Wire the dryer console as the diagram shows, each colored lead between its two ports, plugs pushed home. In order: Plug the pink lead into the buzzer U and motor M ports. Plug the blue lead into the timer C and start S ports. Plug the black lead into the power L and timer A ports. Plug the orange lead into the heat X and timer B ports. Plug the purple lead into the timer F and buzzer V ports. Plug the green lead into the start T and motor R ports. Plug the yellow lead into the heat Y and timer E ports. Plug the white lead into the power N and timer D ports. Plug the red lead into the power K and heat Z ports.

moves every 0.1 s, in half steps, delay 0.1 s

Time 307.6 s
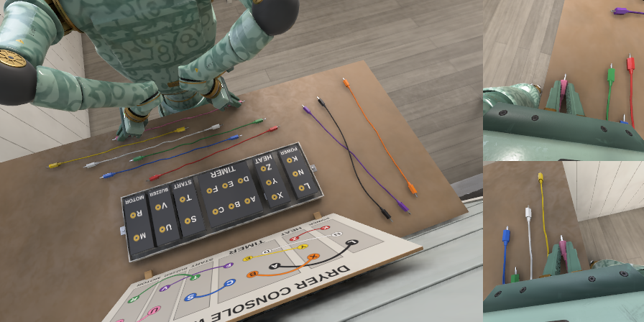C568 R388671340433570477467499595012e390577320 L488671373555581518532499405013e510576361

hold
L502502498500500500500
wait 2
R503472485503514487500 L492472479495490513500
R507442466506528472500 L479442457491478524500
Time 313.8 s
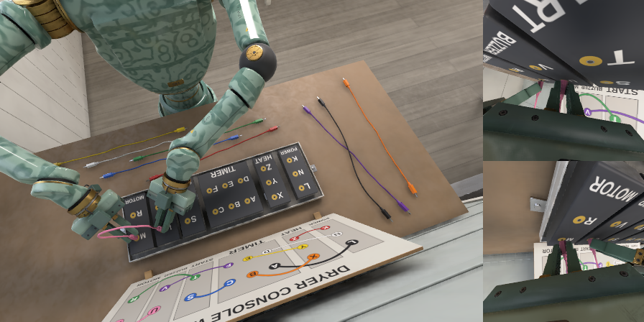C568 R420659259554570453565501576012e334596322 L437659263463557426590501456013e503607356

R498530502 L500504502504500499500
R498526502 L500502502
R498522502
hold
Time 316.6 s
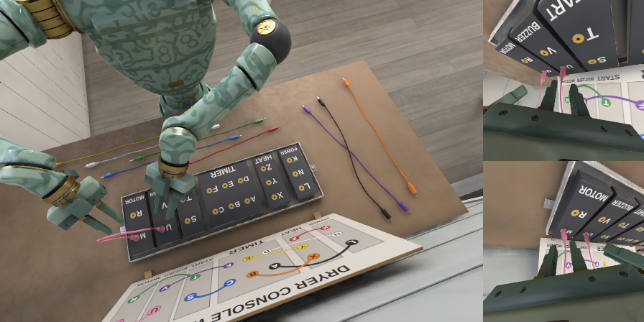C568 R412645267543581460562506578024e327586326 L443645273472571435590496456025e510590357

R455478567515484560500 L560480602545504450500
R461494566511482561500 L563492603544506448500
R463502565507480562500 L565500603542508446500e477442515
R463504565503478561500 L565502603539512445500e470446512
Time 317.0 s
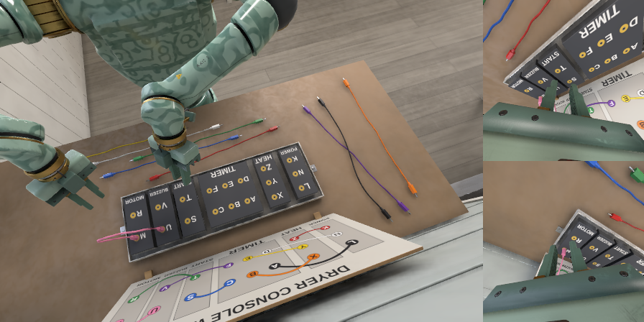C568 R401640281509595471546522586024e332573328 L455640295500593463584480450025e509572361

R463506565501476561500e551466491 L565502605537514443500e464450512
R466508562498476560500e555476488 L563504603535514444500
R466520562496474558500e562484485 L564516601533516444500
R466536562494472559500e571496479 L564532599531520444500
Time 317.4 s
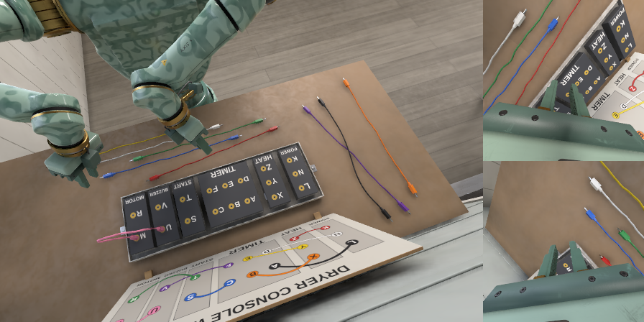C568 R392642296467589468512538592024e345564325 L470642320541590488563462432025e500560364

R467562558493470555500e579530467 L559558594528520447500
R470582551492472549500e588556461 L553578585525520452500
R477578538493478536500e573566466 L538576565520516461500e460560466
R487558527496486521500e548558478 L526556544513510475500e488566470
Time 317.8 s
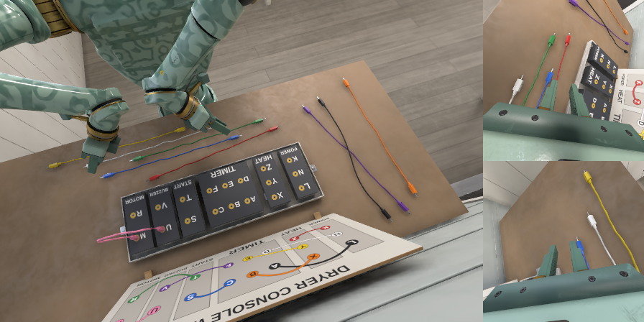C568 R385656308445569453477541588024e362574318 L482656339570571495536458417025e490567359

R493532516498494511500 L511530524506506489500e501540484
R497510507 L504510509
hold
hold
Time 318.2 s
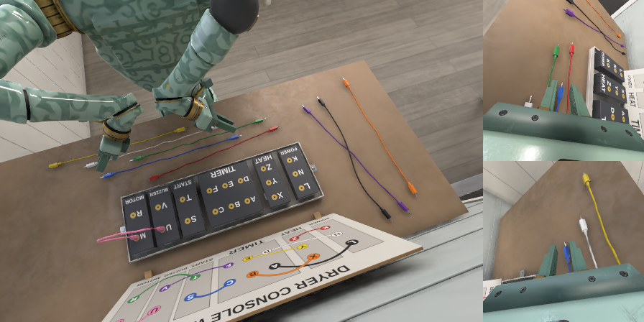C568 R384662310442564450470541586024e366578317 L485661343576565495530459414025e490572357

hold
hold
hold
R503508493522500506500 L503510493522500508493
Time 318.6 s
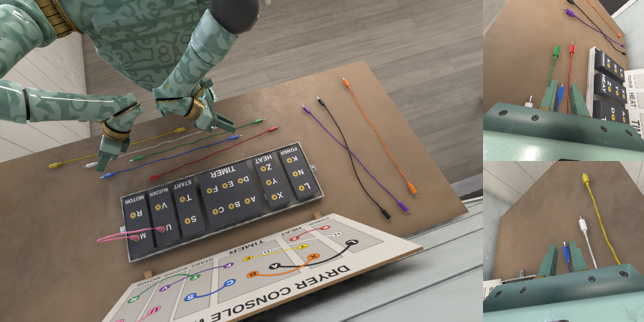C568 R384662310442564450470541586024e366578317 L485661343576565495530459414025e490572357

R503518485545500511500 L505520485543502518500
R504524481552500514500 L506526480551500518500
R505526485546500517500 L505526483548500512500
R502530491527500513500 L502530491528500508500
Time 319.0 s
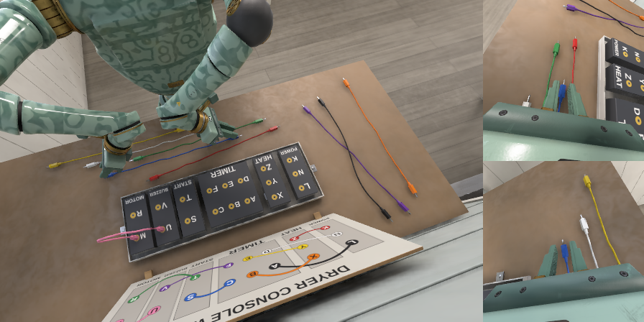C568 R385667307434571475468504595024e362585315 L486667339568571520533495406018e498582355

R502532498509500504500e505534495 L500532498511500502500
R498520500 L500520500
R498506500500500500500 L498506500500502500508
hold
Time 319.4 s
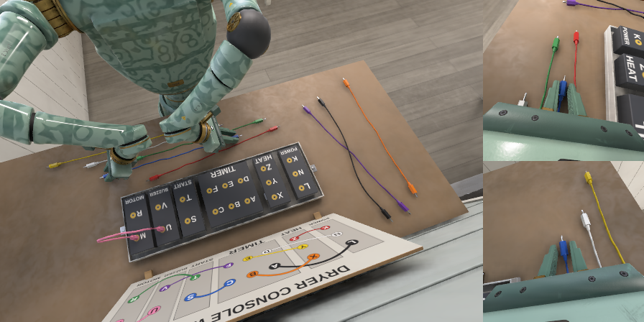C568 R385671306433571478468499595024e364589315 L486670339567570524533501406023e497586355

hold
L501506496
hold
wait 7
R498502500500500500476 L501506496498500502476
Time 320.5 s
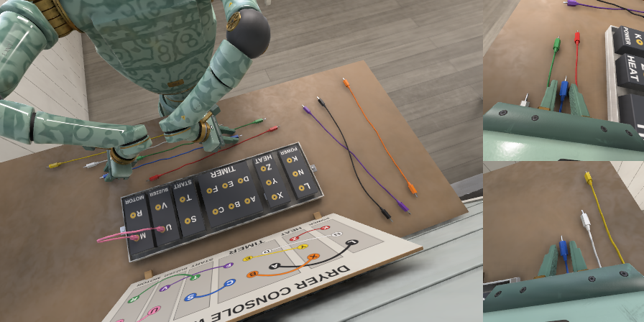C568 R385671306433571478468499595024e364589315 L486670340567570524533501405024e497586355

hold
hold
hold
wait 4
R510470498503512485500 L497474495493488514500
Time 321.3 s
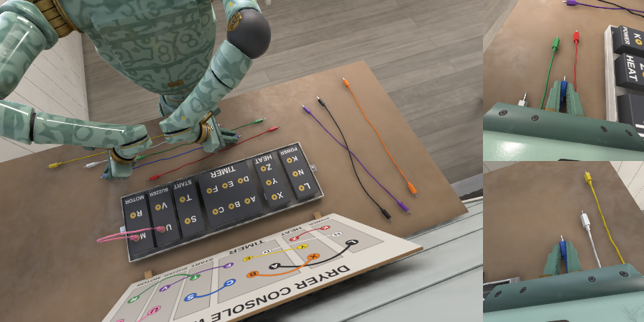C568 R385671307433570478468499595012e364589315 L486670339567570524533500405013e497586355

R523438495506526472500 L493442487487474527500
R536422495506538462500 L490424484483464534500e570448532
R542424497505542458500 L490426482479460537500
R546436494503542454500 L489438476475458538500
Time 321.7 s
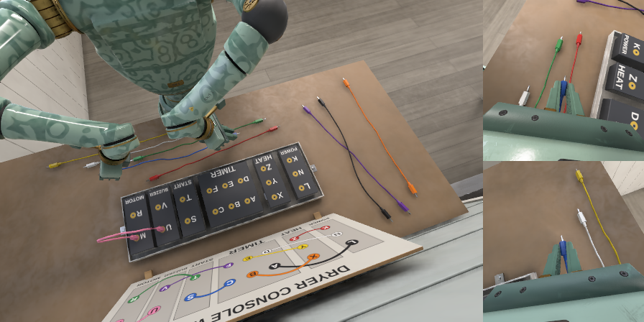C568 R390660306444582492485500599012e356582317 L485660336550583527548500412013e507578359

R549446492499544455500 L486448472473458536500
R551452491494544454500 L486454472470458533500
R552454493491542455500 L488456472468460531500
R557456488487542456500 L487456466463460530500
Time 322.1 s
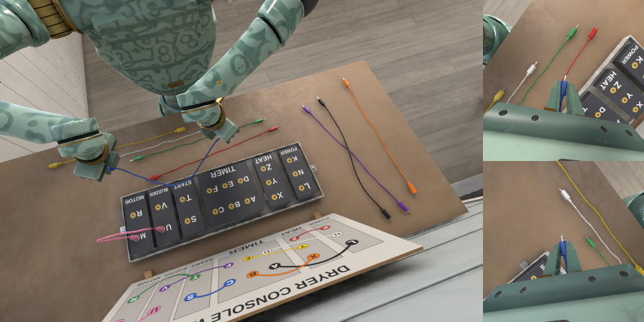C568 R401648304475597505519500598012e346577320 L482648330517597519573500432013e522571368

R563458479482540455500 L487460456461462527500
R574464464478536454500 L489466437456466526500
R585472449474530454500 L491472418454470524500
R594488431475520458500 L497486398457480519500
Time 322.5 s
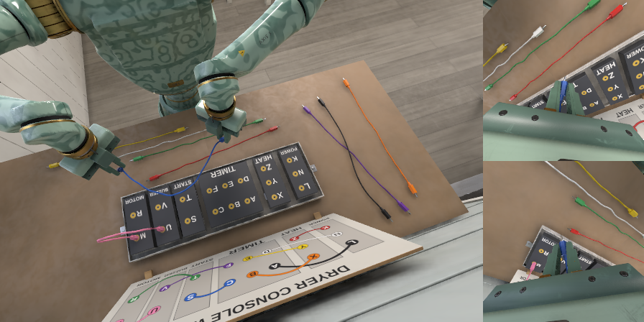C568 R417638297514599492550500586012e341578322 L479638317492599485591501458013e533571377

R598500420476510462500 L500500384461490516500
R598514414477504466500 L497514378460496515500
R599526418475500467500 L494524383460500513500e490556473
R594548433472500465500 L480546396458500515500e486564472
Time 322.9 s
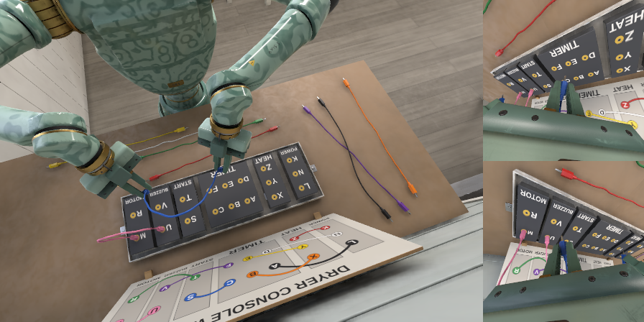C568 R439639280539589474557499582012e350587317 L479638292482588457594502465013e532582372

R583566450472500465500 L467566413458500515500
R554564474480498474500 L473564449470502511500
R525550493488498484500 L486550481483502506500
R506528501 L493528497492500502500
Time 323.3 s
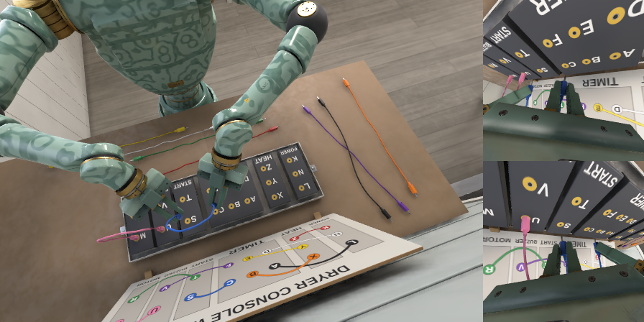C568 R454651271557573462556499583012e355601315 L474651276475573437594502465013e530595368

hold
hold
hold
hold
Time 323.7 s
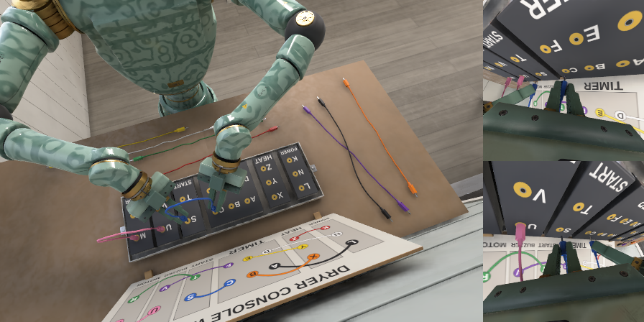C568 R455653271558571461556500583012e355602315 L474653276475572435594502465013e530596368

R500500502
hold
hold
hold
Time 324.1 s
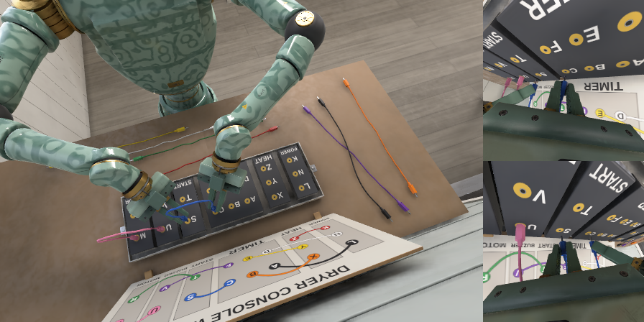C568 R455654271558571461556500583012e355602315 L474653276475572435594501465013e530596368

hold
R500510500 L500508498498500500500
R500522498498500498500 L499516496
R500524498 L498522498
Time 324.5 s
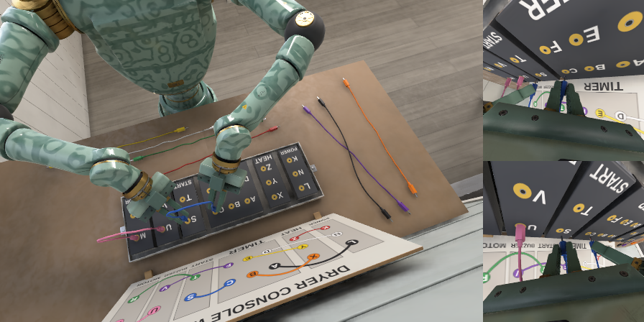C568 R455654271558572461556500583012e355602315 L474654276475571435594501465013e530597368

R498520500 L498520500
R498512502 L500514502500500498500
hold
hold
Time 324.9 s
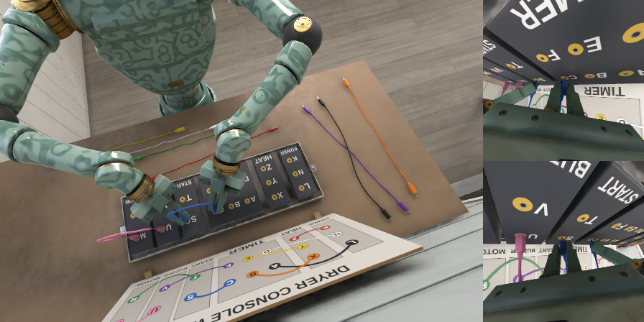C568 R455659270559570460556500583012e355606316 L473657275475571434594501465013e529600368

hold
hold
R498506500 L500512502
R500510500 L500522502
R500512500 L502528502504500499500
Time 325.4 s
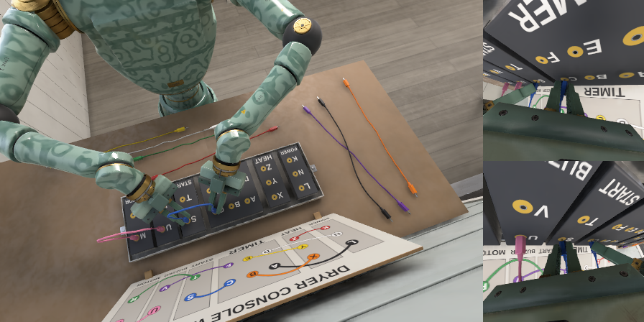C568 R455659270559570460556500583012e355606316 L473658275475570433594500465013e529601368

R500514500 L502532500
L500526500
hold
R500512500
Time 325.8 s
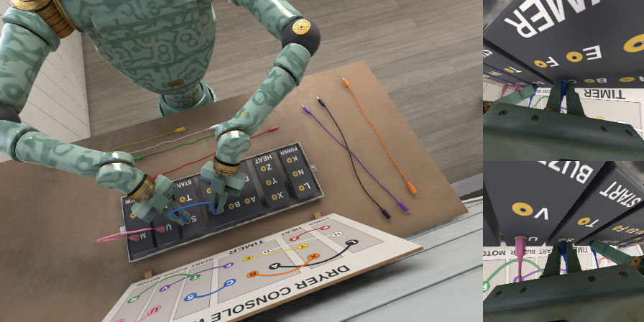C568 R455659270559570459556501583012e355606316 L474659275474570433594501465013e529602368

R500514500
R500522500505500503500 L502516502
R500530500505500505500 L502506502504500497500
R500526500 L500504502
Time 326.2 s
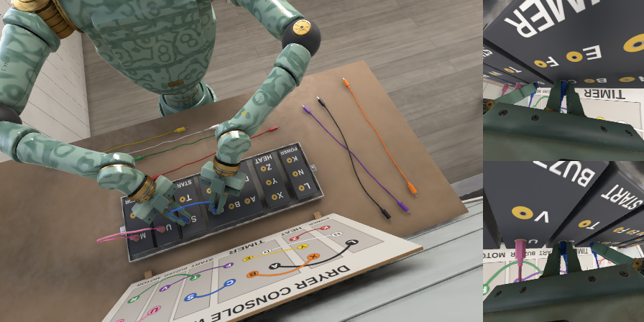C568 R455660270559570460556500583012e355607316 L474659275475570433594500465013e530601368

hold
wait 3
R498512500 L500500500
R498500500503500504500 L500498500
R500498500
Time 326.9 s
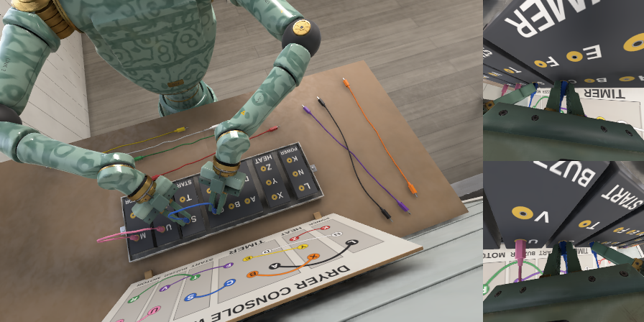C568 R455660270559570460556500583012e355607316 L474659275475571434594500465013e529601368

L502498502
hold
hold
hold
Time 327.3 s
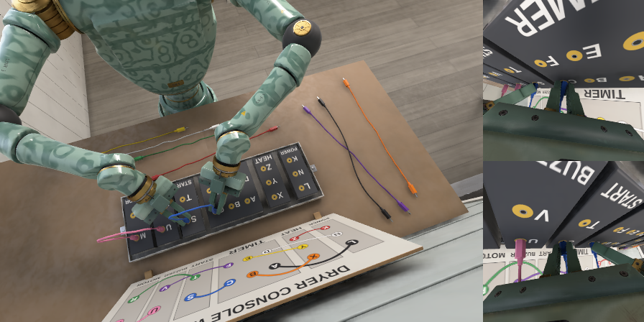C568 R455660270558571461556500583012e355606316 L474659275475571434594501465013e529601368

R498498502500500500512 L502498502500500500512
hold
hold
R500498500
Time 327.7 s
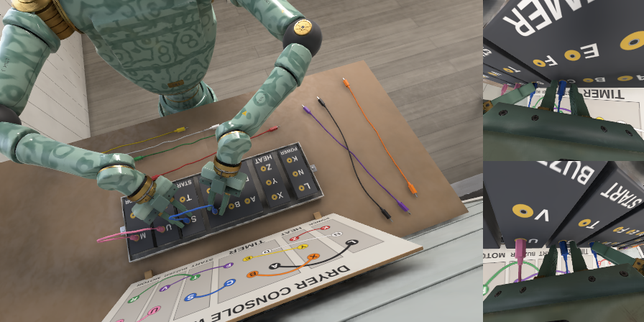C568 R455660270558571461556500583024e355606316 L474659275475571434594501465025e530601368

L498500500
hold
hold
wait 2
R489474508 L505474513e509476506
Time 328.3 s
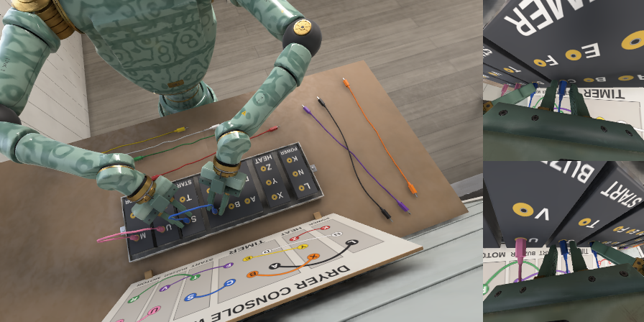C568 R455660270558571461556500583024e355606316 L474659275475571434594501465025e529601368

R475446519500500502500 L510446529504500499500
R451424537506496511500 L520426557513504495500
R431418551515490523500e451420512 L529424582524510489500
R420428566521486532500e455416518 L538434602536512484500
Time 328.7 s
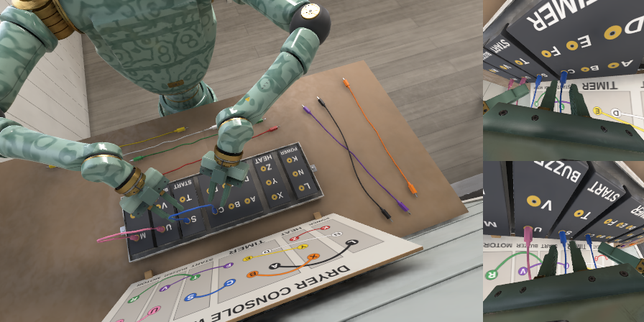C568 R446648276555576464555500584024e346594317 L477647284475576439593500463025e536587374

R416448577522484538500 L543452618541514483500
R415466583523482542500 L543468628543516481500
R416480587524482544500 L544480632544518476500
R414486588522482544500 L547484633544518474500
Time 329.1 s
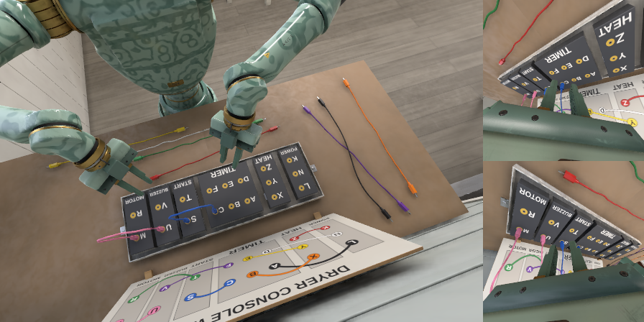C568 R430638290537591480545501589024e340584321 L485638306481591462589500454025e541577383

R414486588522482544500 L547484633544516474500
R415486590520482547500 L545484634543516472500
R420488584518482545500 L543486626539516473500
R435490569514486538500 L536488603534514477500
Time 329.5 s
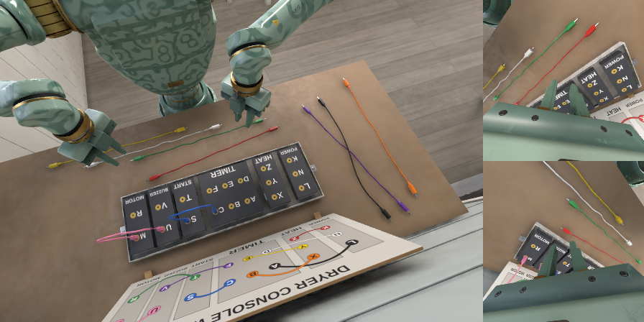C568 R409634311503600498531501595024e336572326 L496634339499600497581499442025e545566395

R453492549510490529500 L526492574525510482500
R473496526506494517500 L515496540514504491500
L505498515
hold
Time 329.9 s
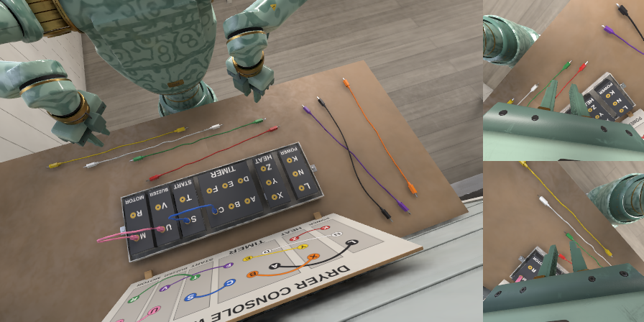C568 R401633320486599503525500597024e337568327 L501633352509599511578500437025e545563397

hold
hold
B501505501
B502512504
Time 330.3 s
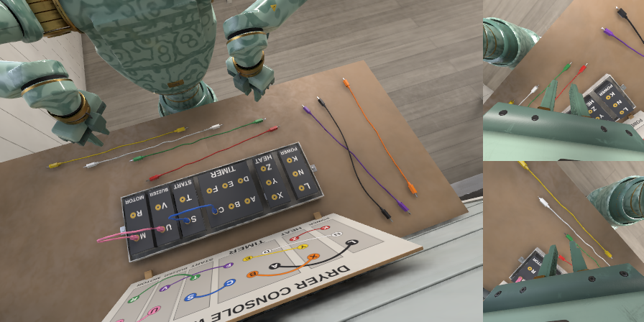C568 R401633320485599504525500597024e338568327 L501632352509599512578500437025e545563397

B504521507
B506530510
B507538513
B508545515
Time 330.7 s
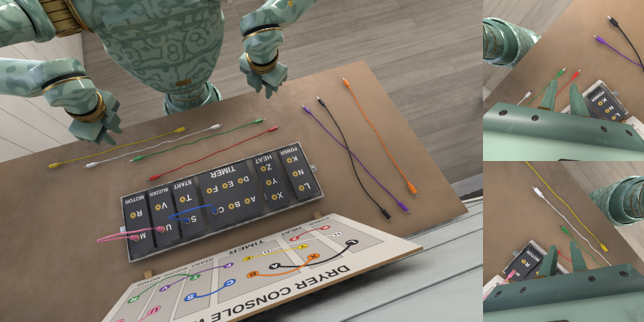C568 R414633321485599503522500598024e354568326 L513632356509599512580500439025e559563403

B509551517
B510556519
B511560520
B511564521
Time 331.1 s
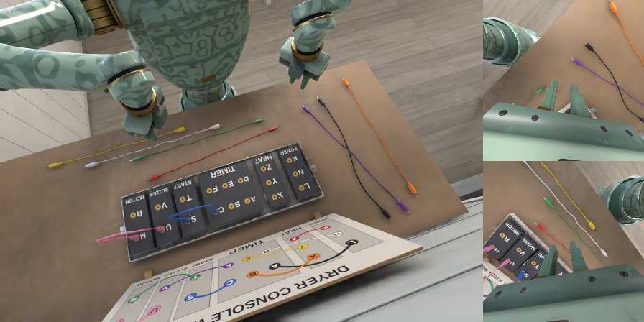C568 R440633324485599503518500598024e376568326 L537633363508599512582500443025e578563411

B511565522
B512567523
B512566522
B511566522
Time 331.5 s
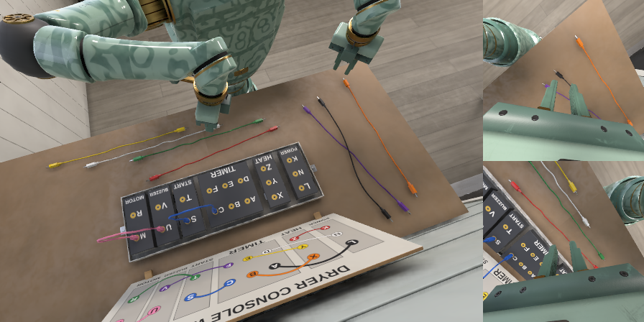C568 R481633331485599502510500600024e422568329 L575632378507599513586500450025e616563431

R500498502 B510562521
B510558519
B510553517
B509548516
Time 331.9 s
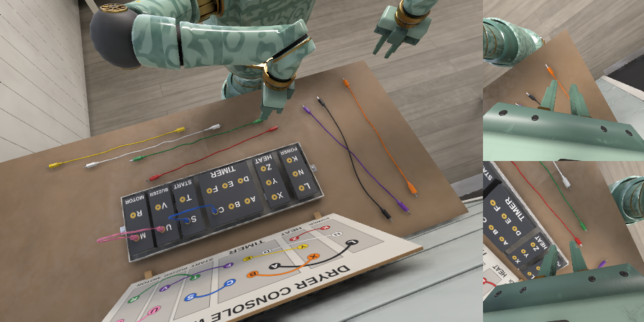C568 R515632340485599501504500600024e454568334 L605633393506599513589500455025e641563448

B508542514
B506533511
B504525509
B503516506
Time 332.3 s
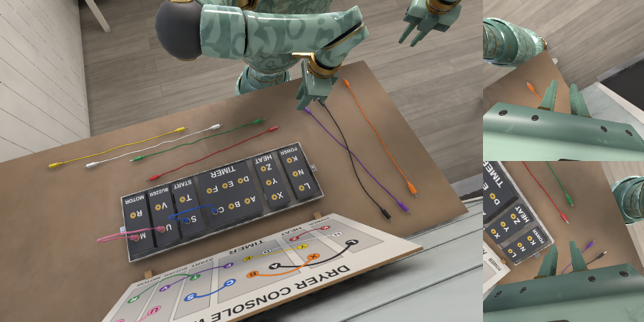C568 R534632346484599500500500600024e471568337 L623633402506599514591500458025e654563456

B502508502
hold
hold
hold
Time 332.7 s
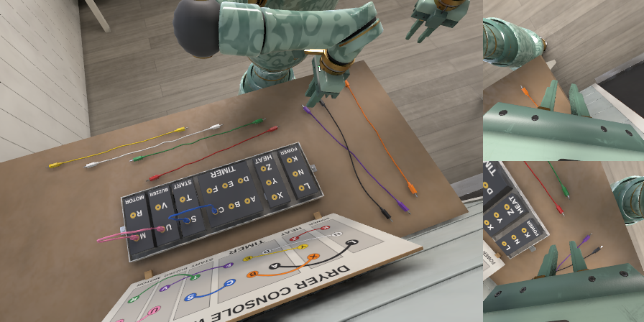C568 R539633347485599500499500600024e476568338 L627633405506599514591500459025e658563459

hold
hold
hold
R515506483503482504500 L484504493504494501500
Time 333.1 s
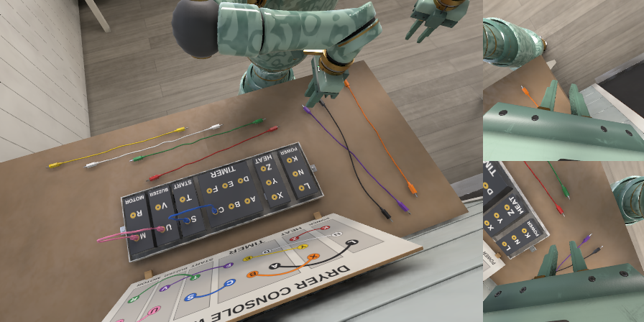C568 R539633347485599500499500600024e476568338 L627633405506599514591500459025e658563459

R531512465506464509500 L468512486509490504500
R545518450509452514500 L459518480512486508500
R551520442510444516500 L452520477512484508500
R551522442505442515500 L450520476512482508500
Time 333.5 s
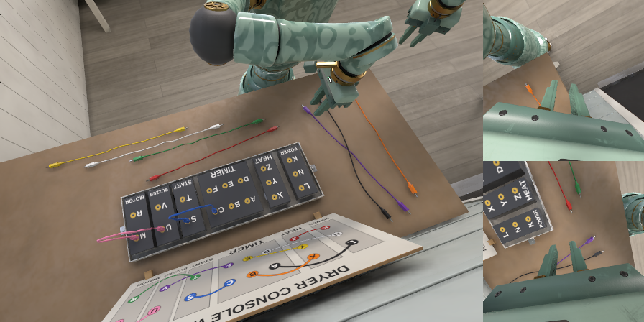C568 R545635340478598500476494597024e485571336 L621635402502598520594505466025e656563452

R551522442503442516500 L448520476512482508500
R551520442502442518500 L448520478512482510500
R553522440498442519500 L448520476512482510500
R555522439495442517500 L448520476512482510500
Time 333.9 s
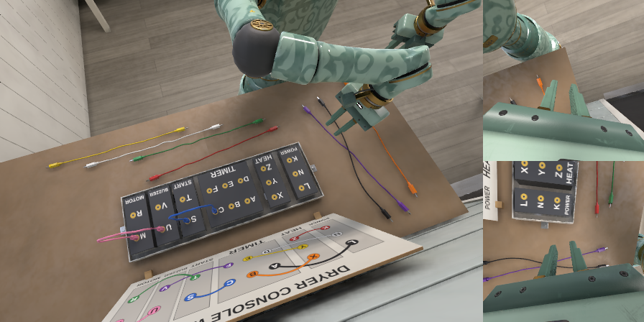C568 R558641326465593491434483573024e508580336 L609640395491595530597515482025e649565436

R555520439494442518500 L446520477512480510500e489538457
R555520439491440516500 L446520477511480512500
R556522437489440517500 L448522476511480512500
R554524437487440515500 L446522475510480510500e493556467
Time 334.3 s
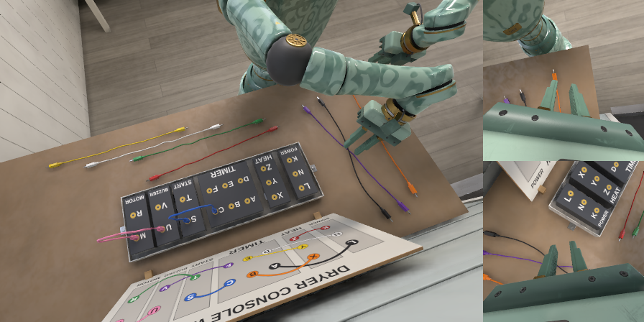C568 R571646313461588471412474539024e522591339 L597645390478590537597524498025e645573426

R556522435484440512500 L443522473510478510500e498570470
R556522435482442510500 L448522474511478512500e492560473
R558520437479440508500 L446522477509478512500e488560474
R558524437479440506500 L442526477509478512500e489570478
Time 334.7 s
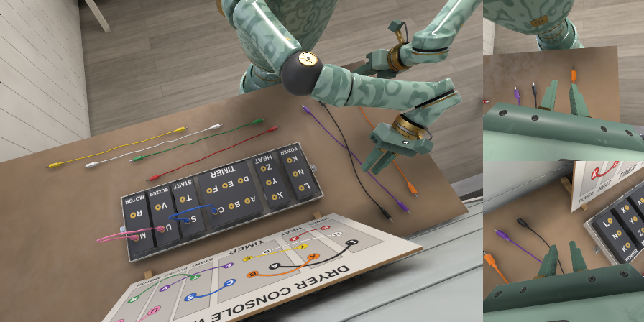C568 R581651300469581450406468506024e527600341 L587649384466585540594531514025e644583421

R558528435478440505500 L444530475509478512500e488576480
R559532432480438502500 L445534473509478512500e485582485
R558532437479440498500 L446536475509478512500e484580491
R548524449481450496500 L453530481506480511500e484558493
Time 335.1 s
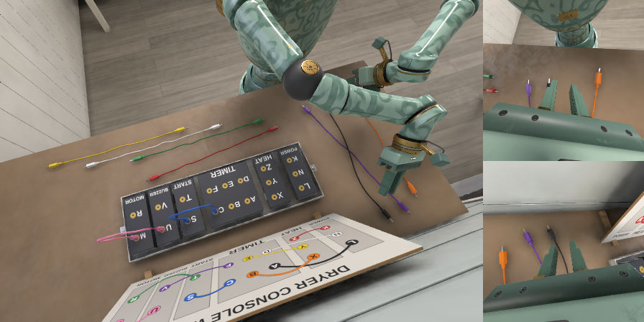C568 R596658284496571429415461465024e529608343 L573657378450577539586538534025e639604416

R533518464487464497500 L468522486504486507500
R518508480493480497500 L484512493501494504500
hold
hold
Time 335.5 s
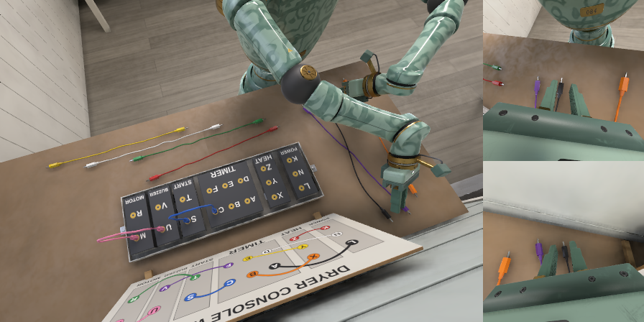C568 R602662278513565425423459451024e528610343 L567661375443573537581541543025e638609415

hold
hold
R500498500
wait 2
L498498500
hold
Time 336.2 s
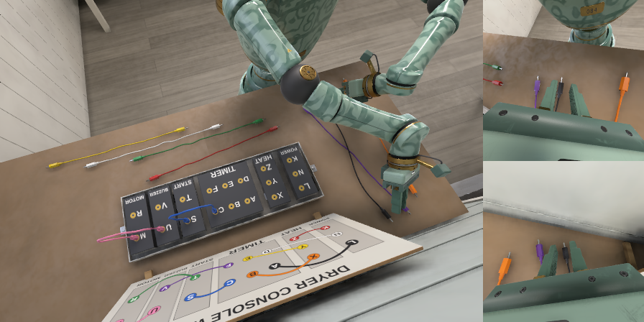C568 R602662277514565425423459451024e528610343 L567661375443573537581541543025e638609415

R496504499508500490500 L496504499504498489500
R491514496521500473500 L489514496512496469500e461486469
R486522493526500460500 L482520494519496455500e433484455
R484526491527500453500 L480522492525496454500e416490452
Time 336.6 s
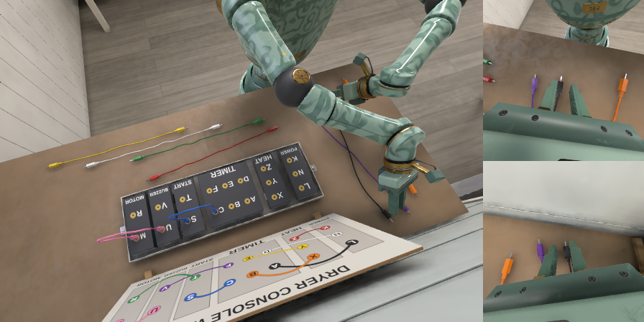C568 R600665276525571434418480447024e520611339 L565664374457580543586521547025e630606409

R489528494521500463500 L485526495519498465500e427510464
R496532499508500482500 L491532498508500482500e460532486
R500526502503498493500 L500526500503500493500e485532497
L500512502
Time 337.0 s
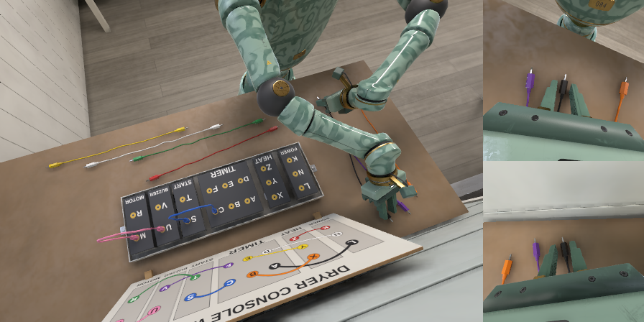C568 R599671276538571441416500446024e514615337 L563670374471581551587501549025e619611404

R498502500500500500500
hold
hold
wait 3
R498502500500500500476 L498502500500500500476
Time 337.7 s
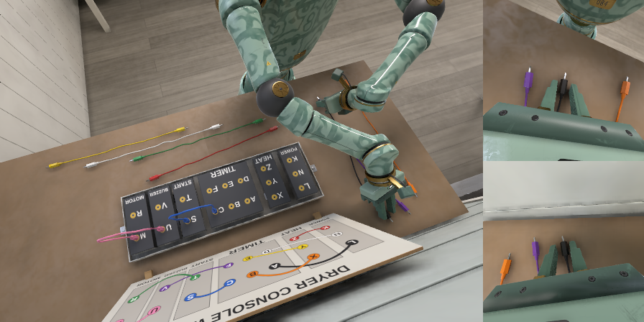C568 R599671276539571441416500446024e513615337 L563670374471581551587501549024e619611404

hold
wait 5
L500502502
hold
hold
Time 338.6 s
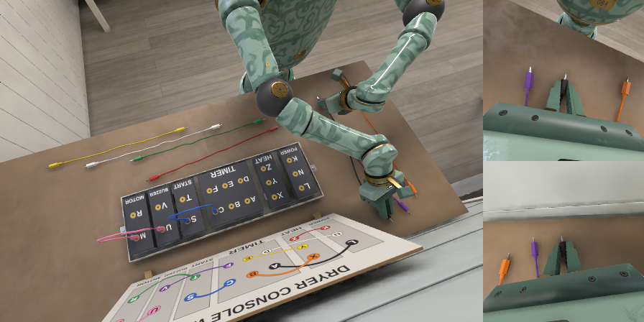C568 R599671276539570440416500446012e513616337 L563670373471581551587500549013e619611404

R486486509507516505500 L510486508493506497500
R468468515514534507500 L521468514487510495500
R457450519518546508500 L528452519482512494500
R450448523522552508500 L529448522482514492500
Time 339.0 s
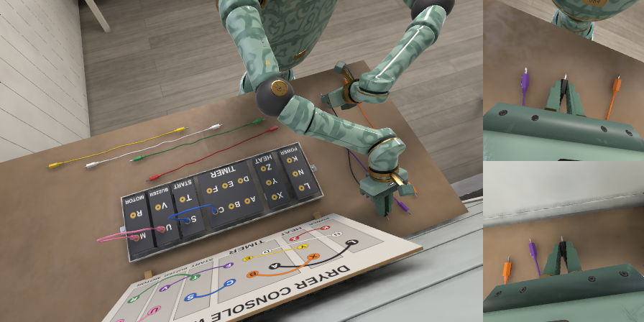C568 R593666278523577440406501465012e513612336 L567664376477587545590501544013e626605406

R445452528524556507500 L533452520479516490500
R440456533524558505500 L536458517478518490500
R437462540525558501500 L536466517478516492500
R433468543524556499500e484468491 L538472515480516492500
